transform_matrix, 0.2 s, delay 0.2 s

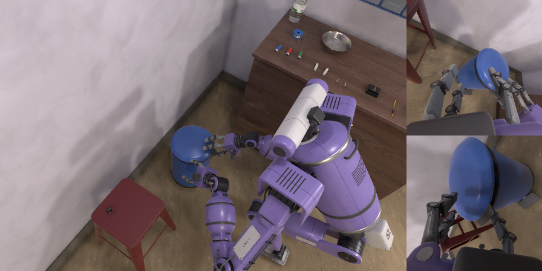R 566 -67 398, 69 33 -64, -62 -18 -76, 88. L 561 141 494, 70 -26 -67, 30 -74 60, 70. Camera 247 722 1853, 23 -48 -84, -84 -54 8
right matrix: 0.374 -0.620 0.690 0.566 -0.924 -0.185 0.334 -0.067 -0.080 -0.762 -0.642 0.398; gripper: 0.088
left matrix: 0.650 0.303 0.697 0.561 0.620 -0.742 -0.255 0.141 0.440 0.598 -0.670 0.494; gripper: 0.070

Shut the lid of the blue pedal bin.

right matrix: 0.374 -0.620 0.690 0.566 -0.924 -0.185 0.335 -0.067 -0.080 -0.763 -0.642 0.389
left matrix: 0.650 0.303 0.697 0.561 0.620 -0.742 -0.255 0.141 0.440 0.598 -0.671 0.494
